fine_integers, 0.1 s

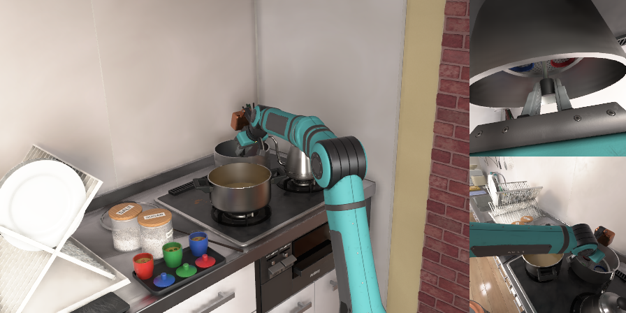R 721 -623 986, 60 -32 -73, 48 88 1, 23. Camera -153 1051 1711, 44 -82 -37, -89 -46 -5
72063,-62289,98605,5979,23326,-2272,2349

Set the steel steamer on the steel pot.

73162,-61426,100840,5972,23301,-2281,28
